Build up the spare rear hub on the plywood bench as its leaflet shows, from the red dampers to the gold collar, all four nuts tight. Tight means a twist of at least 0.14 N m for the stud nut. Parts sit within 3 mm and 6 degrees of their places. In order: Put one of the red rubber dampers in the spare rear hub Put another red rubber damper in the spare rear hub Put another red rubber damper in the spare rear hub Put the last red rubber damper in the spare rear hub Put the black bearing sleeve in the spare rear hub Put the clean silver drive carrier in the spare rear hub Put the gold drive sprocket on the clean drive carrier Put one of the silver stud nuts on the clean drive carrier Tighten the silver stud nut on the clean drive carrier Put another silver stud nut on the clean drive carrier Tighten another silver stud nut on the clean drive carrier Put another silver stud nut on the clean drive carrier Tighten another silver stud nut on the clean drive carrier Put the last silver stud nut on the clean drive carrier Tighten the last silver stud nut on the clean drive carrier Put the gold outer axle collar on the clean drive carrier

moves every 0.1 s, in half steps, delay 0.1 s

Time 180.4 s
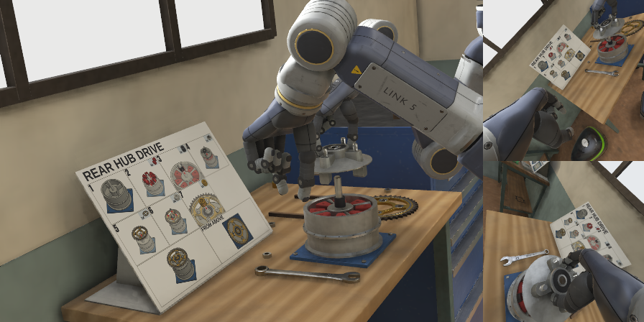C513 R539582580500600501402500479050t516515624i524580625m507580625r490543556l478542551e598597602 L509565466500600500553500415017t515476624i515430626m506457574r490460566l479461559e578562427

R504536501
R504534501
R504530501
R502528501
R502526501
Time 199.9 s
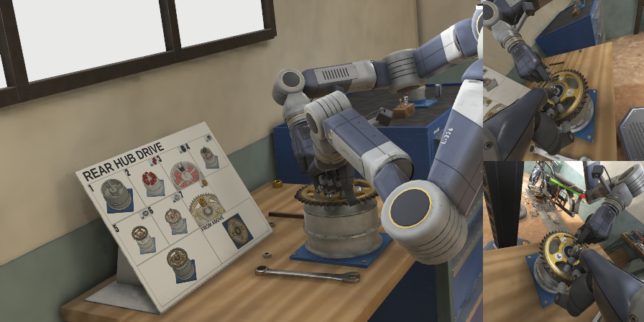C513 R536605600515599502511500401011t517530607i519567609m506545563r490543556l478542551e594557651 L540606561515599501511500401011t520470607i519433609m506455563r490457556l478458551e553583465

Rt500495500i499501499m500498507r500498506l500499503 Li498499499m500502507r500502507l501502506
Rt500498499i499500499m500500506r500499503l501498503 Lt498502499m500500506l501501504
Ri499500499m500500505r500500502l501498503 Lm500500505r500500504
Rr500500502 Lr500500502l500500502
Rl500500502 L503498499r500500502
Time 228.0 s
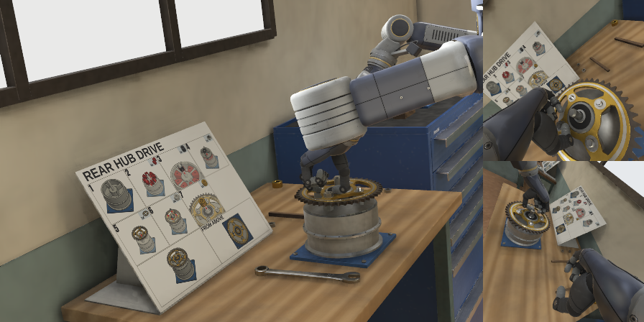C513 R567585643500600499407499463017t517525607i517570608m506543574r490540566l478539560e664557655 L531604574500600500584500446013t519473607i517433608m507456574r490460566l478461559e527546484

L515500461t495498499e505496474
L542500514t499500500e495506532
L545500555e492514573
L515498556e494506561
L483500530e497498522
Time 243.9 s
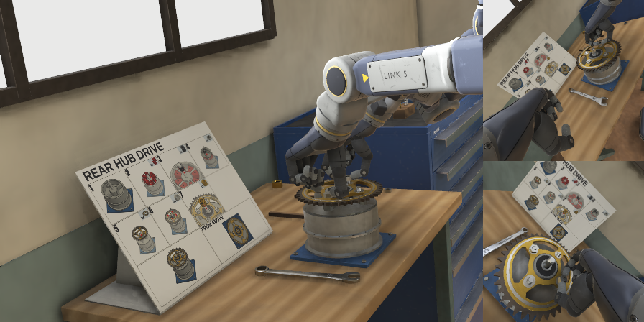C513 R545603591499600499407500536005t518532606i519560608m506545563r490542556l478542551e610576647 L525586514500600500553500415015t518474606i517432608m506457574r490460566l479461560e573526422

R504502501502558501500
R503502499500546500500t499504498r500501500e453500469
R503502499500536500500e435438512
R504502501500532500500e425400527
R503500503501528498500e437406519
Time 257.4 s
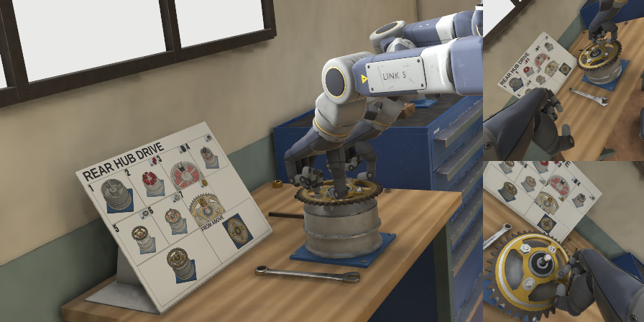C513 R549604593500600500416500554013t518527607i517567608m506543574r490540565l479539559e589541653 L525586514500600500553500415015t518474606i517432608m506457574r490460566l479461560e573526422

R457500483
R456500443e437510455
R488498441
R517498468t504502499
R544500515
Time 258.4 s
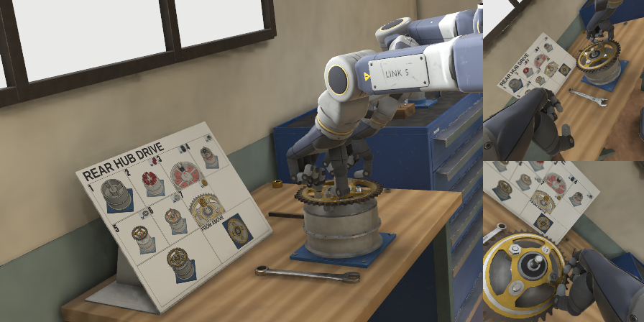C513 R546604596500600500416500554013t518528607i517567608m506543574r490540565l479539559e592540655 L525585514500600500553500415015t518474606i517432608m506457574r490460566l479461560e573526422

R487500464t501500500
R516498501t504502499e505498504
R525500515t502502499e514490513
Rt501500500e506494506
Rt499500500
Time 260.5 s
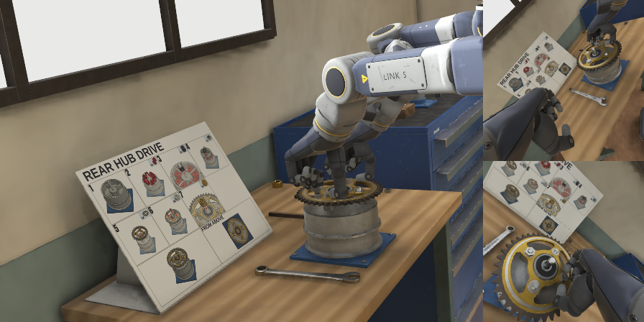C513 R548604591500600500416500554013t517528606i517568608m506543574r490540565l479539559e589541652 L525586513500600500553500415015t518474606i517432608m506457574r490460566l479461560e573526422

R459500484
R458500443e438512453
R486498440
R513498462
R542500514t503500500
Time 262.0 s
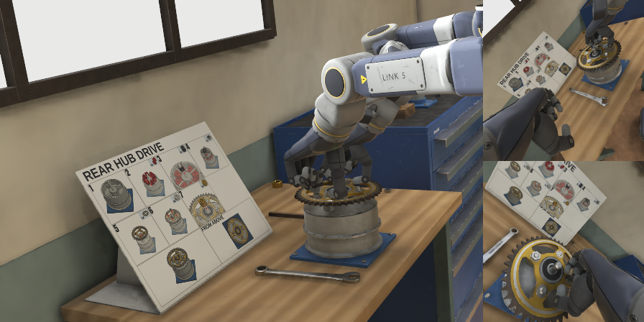C513 R546604587500600500415500553013t518527606i518567608m506543574r490540565l479539559e585542649 L524586513500600500553500415015t518474606i517432608m506457574r490460566l479461560e573526422

R495502551e526480522
R466498495e476500483
R459500448e438512453
R485498440e447514457
R513498462e476512477
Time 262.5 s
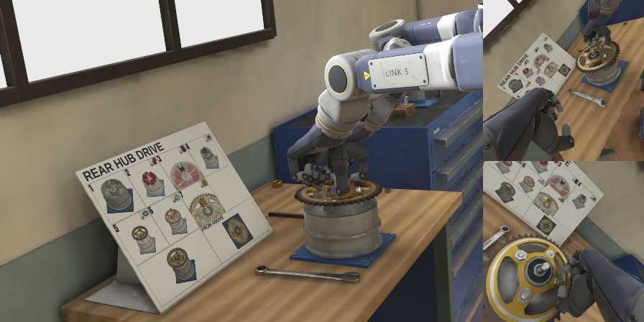C513 R543604591501600500416501554014t513526607i517567608m506543574r490540565l479539559e586540650 L526585515500600500552500415015t518474606i517432608m506457574r490460566l479461560e573526422

R540500512e521500518
R547500554e558490547
R520498560e553482541
R484498535
R459500484
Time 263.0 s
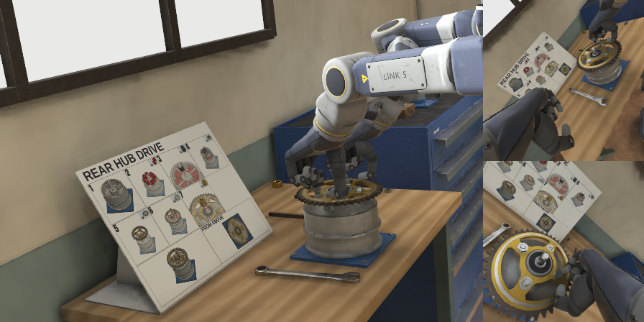C513 R549604594500600500416500554013t518527606i517567608m506543574r490540565l479539559e591539654 L525585514500600500553500415015t518474606i517432608m506457574r490460566l479461560e573526422

R457500445
R487498464
R515498499e503494503
R523500512e513494511
R514498509e508500507
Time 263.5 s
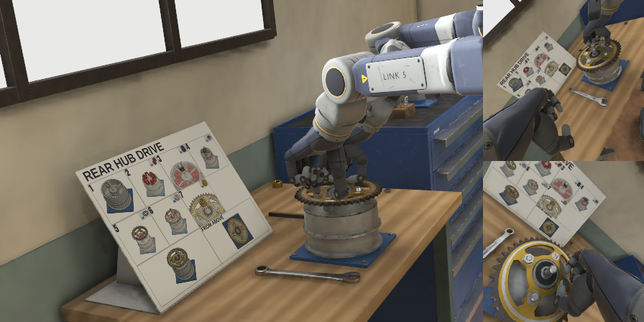C513 R544604590500600500416500554013t517527607i517567608m506543574r490540565l479539559e586540650 L524586513500600500553500415015t518474606i517432608m506457574r490460566l479461560e573526422

Re502500501
hold
R501500498500502500500
R499500497500516500500
R498500499500528500500
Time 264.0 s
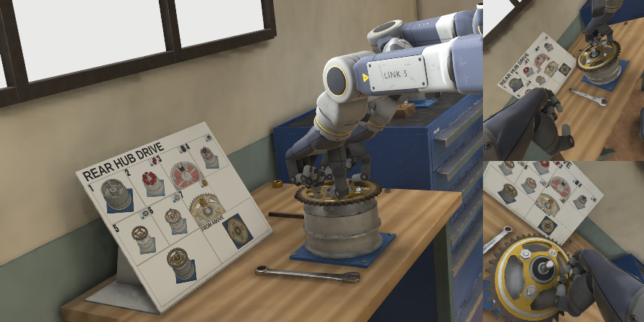C513 R545604591500600500416500554013t518527606i517567608m506543574r490540565l479539559e587540651 L525586514500600500553500415015t518474606i517432608m506457574r490460566l479461560e573526422

R502502501500522500500
hold
hold
hold
hold
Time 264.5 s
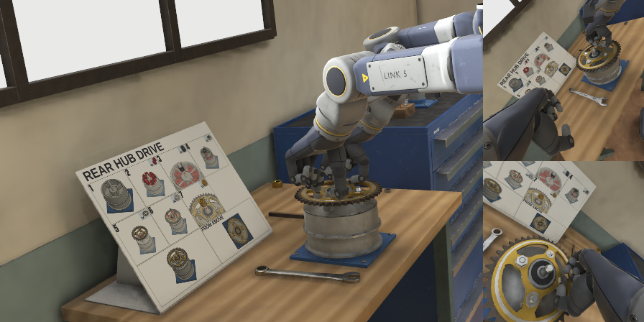C513 R545604591500600500424500566013t518527606i517567608m506543574r490540565l479539559e584544648 L525586514500600500553500415015t518474606i517432608m506457574r490460566l479461560e573526422

Rt500504500i500495500
Rt500505500
Ri501495500
Ri501495500
Rt500497500i501495500
Rt500498499i500499499
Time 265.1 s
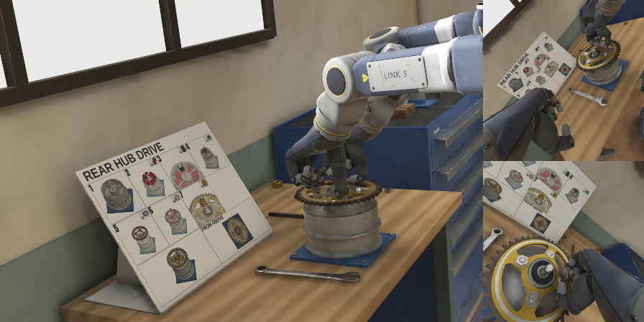C513 R545604590500600500424500565006t518531607i518561608m506543574r490540565l479539559e584544648 L525586514500600500553500415015t518474606i517432608m506457574r490460566l479461560e573526422

R502500501t501506497i501494496m500500499r500501499l500501499
R503502499t501513494i502488492m500500497r500500497l501501498
Rt502517492i503484490l501501497
R502502501m500500497r500500497
Rt502518491i504482489m500500497r500500497l500500498
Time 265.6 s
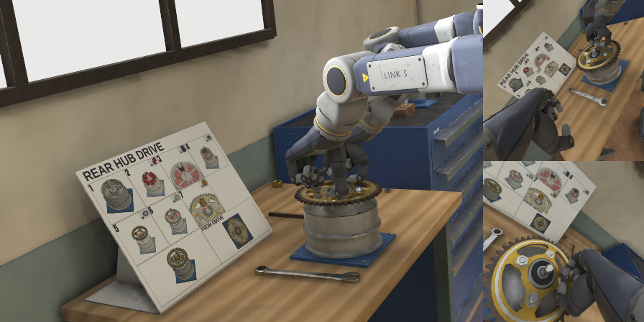C513 R545604591500600500424500565005t518532606i518560608m506543571r490540563l479540557e584544648 L525586514500600500553500415015t518474606i517432608m506457574r490460566l479461560e573526422

Rm500500497r500500497l500500498
Rm500500497r500500497l500500498
hold
Rm500500497r500501497l500501498
R502504501500504500500
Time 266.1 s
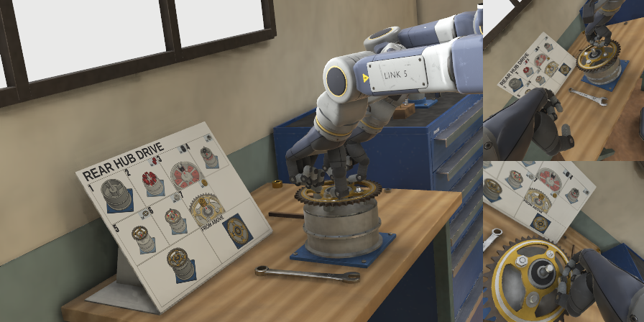C513 R545604590500600500424500565005t517532606i518560608m506544567r490540559l479540554e584544648 L525586514500600500553500415015t518474606i517432608m506457574r490460566l479461560e573526422

R502504501500516500500m500500497l500501498
R504504501500530500500m500501498r499501499
R504504501500538500500e471500473
R506504502500540500500e464472471
R506504502502540501500t505517490m500501499r500502499l500501499e464466471
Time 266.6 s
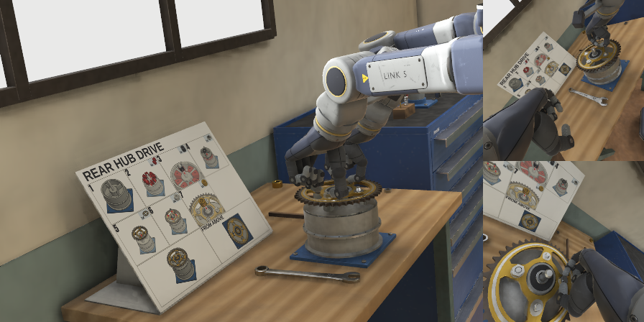C513 R544604590500600500441500580005t514532606i518560608m506544563r490541557l478541552e580545644 L525586514500600500553500415015t518474606i517432608m506457574r490460566l479461560e573526422

R506504502501538498500e469468473
R505504504501524498500
hold
R505504504500504500500
Rt509518489
R503500503500500500500
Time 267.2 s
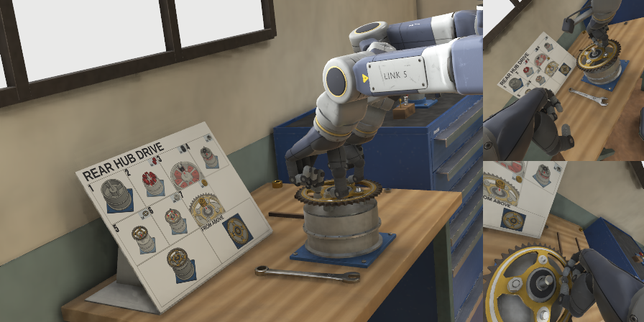C513 R545604590500600500458500591006t512532607i518560608m506545562r490543556l478542551e574539639 L525586514500600500553500415015t518474606i517432608m506457574r490460566l479461560e573526422

hold
R501500503
hold
R502500501500500500500
hold
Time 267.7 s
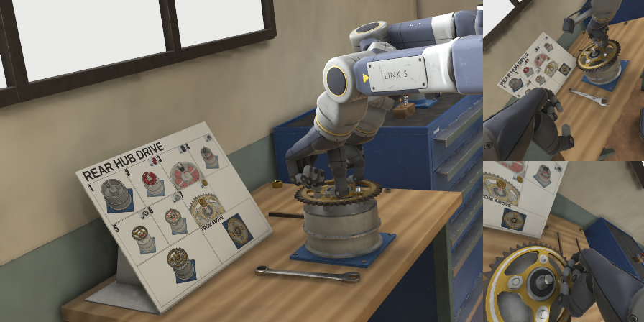C513 R545604590500600500457500590006t512532607i518560609m506545562r490543556l478542551e574539639 L525586514500600500553500415015t518474606i517432608m506457574r490460566l479461560e573526422

Rt510518489
hold
Rt509518490i503482489
R501502503500504500500t504509496i501491496
R503504503500506500500t499500500i499500500e497494497
R503504503500506500500t498498500i499502500e495486496
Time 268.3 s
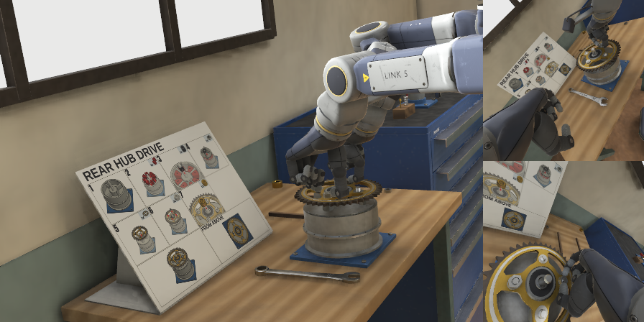C513 R545604590500600500457500590006t513532607i519560609m506545562r490543556l478542551e574539639 L525585514500600500553500415015t518474606i517432608m506457574r490460566l479461560e573526422

Rt500497500i500503500e497492497
R503504503t500495502i500504500
Rt501493501i499507499m500499503r500498502l500499502
R502500501t503495500i499505499m500498507r500499504l500499503
Rt504497499m500498508r500497505l501498506
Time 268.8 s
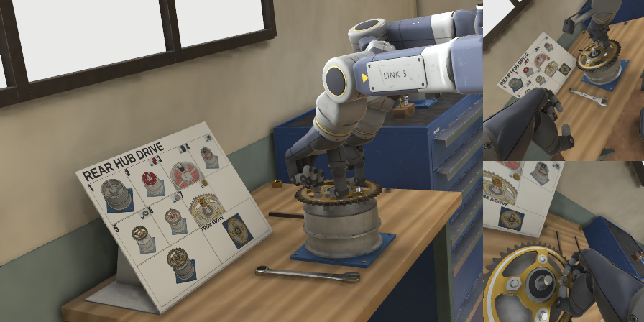C513 R545605591500600500459500591015t513526608i518567608m506545564r490542557l478541552e574537638 L525586514500600500553500415015t518474606i517432608m506457574r490460566l479461560e573526422

Rt503501499m500499507r500499506l500499504
Rm500500505r500500504l500500502
Rr500501503l500500502
Rt501501500r500500502e497488497
Rr500500502
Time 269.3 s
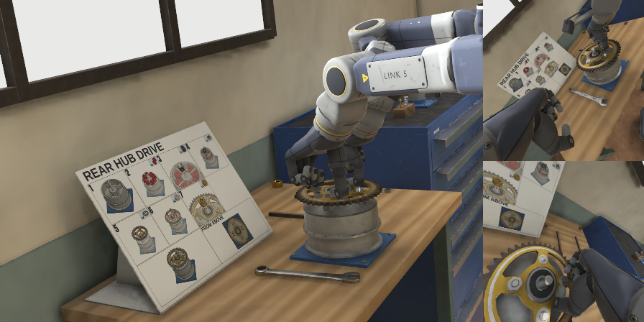C513 R545605590500600500459500591015t517526607i517568608m506543573r490541564l478540557e574537638 L525586514500600500553500415015t518474606i517432608m506457574r490460566l479461560e573526422

Ri500499500m500500501l501500501e496480499
R504490501r500500501e495466496
R503476503e499462497
R509470516500502500500l500499501e507456504
R518470534501506496500e518448517
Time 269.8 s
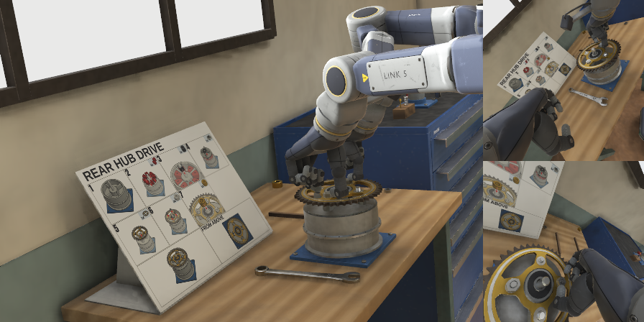C513 R545602591500600500459500591014t517526607i517567608m506543574r490541566l479540559e573530637 L525586514500600500553500415015t518474606i517432608m506457574r490460566l479461560e573526422

R529478556502510494500e535458535
R541496579503514492500e550476551
R549512597503516491500e566490561
R551520604504518489500e572494561
R552526607504518489500e578496556
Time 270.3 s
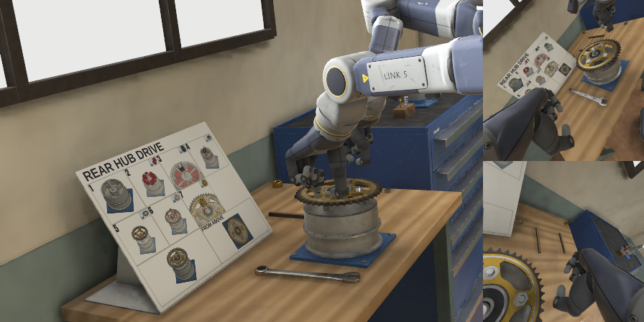C513 R555600611507600502470500596014t517526607i517567608m506543574r490541566l478539559e584521648 L525586514500600500553500415015t518474606i517432608m506457574r490460566l479461560e573526422

R553530605504518489500e577496547
R553532605503518491500e581496542
R551534604501518490500e581506536
R552536602502518488500
R552538602502516488500
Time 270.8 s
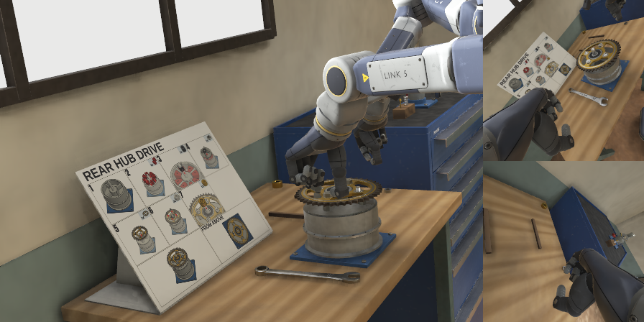C513 R569609640518598502487500599014t517526607i517567608m506543574r490541566l478539559e606520662 L525585514500600500553500415015t518474606i517432608m506457574r490460566l479461560e573526422

R549540599501516490500e560502516
R545540591501516492500e544506509
R536534574503512492500e530510506
R529526552502508494500e520510505
R518516529501506498500
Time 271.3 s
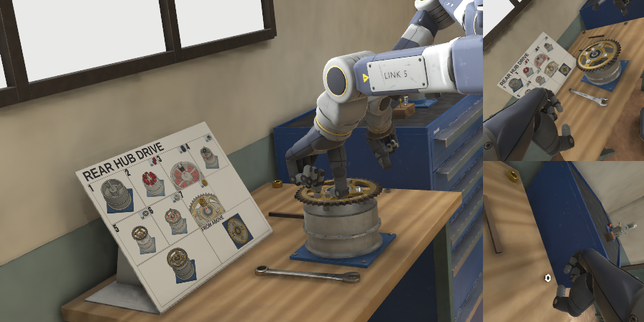C513 R581620664527596500501500600014t517526607i517567608m506543574r490541566l478539559e621522666 L525586514500600500553500415015t518474606i517432608m506457574r490460566l479461560e573526422

R507506511
hold
hold
hold
R501502498
R501514498
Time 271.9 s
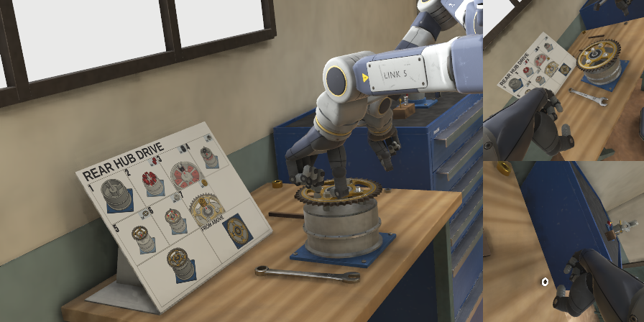C513 R582621666527596499503500600014t517526607i517567608m506543574r490541566l478539559e623523666 L525586514500600500553500415015t518474606i517432608m506457574r490460566l479461560e573526422

R501530498e497536501
R500542500e503554503
R501548498e502556501
R501544498e501552498
R501538498e505548498
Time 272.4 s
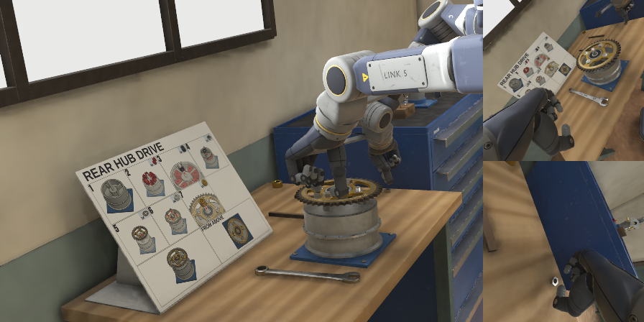C513 R582631666528596499503500600014t517526607i517567608m506543574r490541566l478539559e623533666 L525585514500600500553500415015t518474606i517432608m506457574r490460566l479461560e573526422

R503526499e503534497
R503516499e499518497
R503508499e501512498
Re496504499
hold
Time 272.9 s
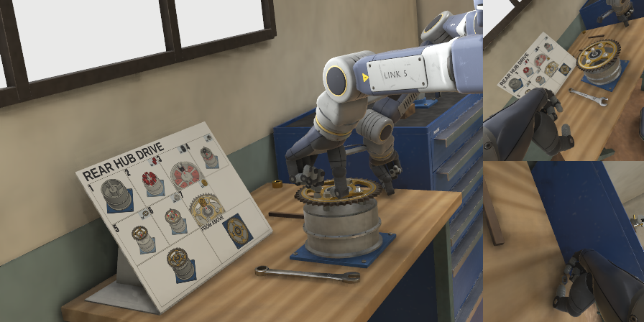C513 R582637666527596499503500600014t517526607i517567608m506543574r490541566l478539559e624541666 L525586514500600500553500415015t518474606i517432608m506457574r490460566l479461560e573526422

hold
Rt500504500i500496500
Rt500505500i501495500
Ri501495500
Rt500503500i501495500
